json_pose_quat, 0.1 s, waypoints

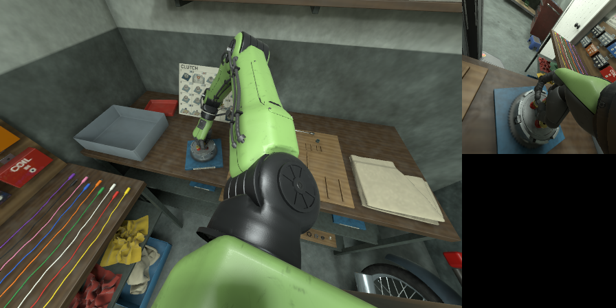R 392 -472 94, 1 -4 -100, 20 98 -3, 0, tips 11 37 106, 26 53 108, 7 44 69, -10 42 62. Base. Head -66 52. Camera 79 -69 661, 25 -56 -79, -91 -41 0
{"arm": {"position": [0.392, -0.472, 0.094], "rotation": [0.007, 0.098, 0.995, -0.018], "gripper": 0.000, "thumb": [0.011, 0.037, 0.106], "index": [0.026, 0.053, 0.108], "middle": [0.007, 0.044, 0.069], "ring": [-0.010, 0.042, 0.062]}, "base": [0.000, 0.000, 0.000], "head": [-1.153, 0.909]}

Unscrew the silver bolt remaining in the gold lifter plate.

{"arm": {"position": [0.393, -0.472, 0.093], "rotation": [0.008, 0.099, 0.995, -0.019], "gripper": 0.002, "thumb": [0.011, 0.034, 0.106], "index": [0.024, 0.059, 0.108], "middle": [0.007, 0.044, 0.067], "ring": [-0.010, 0.042, 0.061]}, "head": [-1.146, 0.909]}
